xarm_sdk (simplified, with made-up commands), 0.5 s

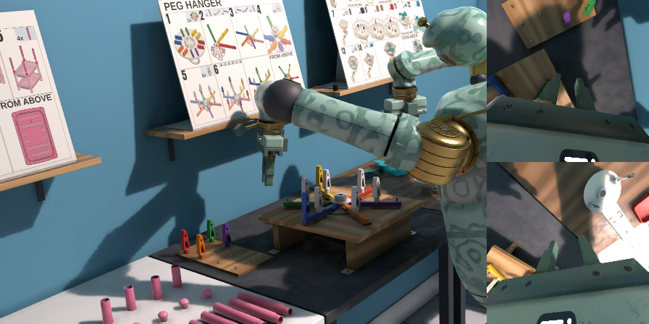R 468 -263 190, 1 -1 -100, -54 -84 0, 40. L 622 170 165, 8 11 -99, 79 -61 -1, 28. Base. Camera -442 1325 610, 68 -69 -24, -72 -69 -9
right.set_servo_cartesian([468.3, -263.1, 190.4, 180.0, -0.7, -32.6])
right.set_gripper_position(310)
left.set_servo_cartesian([621.7, 170.5, 164.9, -179.7, -7.8, 52.6])
left.set_gripper_position(218)
base.move(0.0, 0.0, 0.0)

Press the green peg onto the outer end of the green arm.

right.set_servo_cartesian([468.3, -262.8, 190.4, 179.9, -0.7, -32.6])
left.set_servo_cartesian([681.6, 255.9, 111.1, -180.5, -17.6, 8.3])
